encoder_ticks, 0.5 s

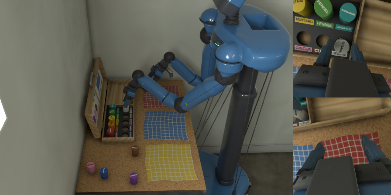R joints 9 -10 143 5 -99 -7, 436 -251 959, 57 0 -82, 0 -100 0, 94. L joints -36 31 81 -13 -94 32, 592 -91 904, 37 0 -93, 0 -100 0, 47. Torso joints 651. Base. Camera 513 1513 2154, -3 -80 -60, -100 3 1
2149,1937,3677,2107,921,1974,94,1644,2403,2974,1905,976,2417,47,651,0,0,2048

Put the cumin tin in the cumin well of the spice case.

2150,1937,3677,2108,921,1973,94,1728,2314,3147,1931,908,2325,52,651,0,0,2048
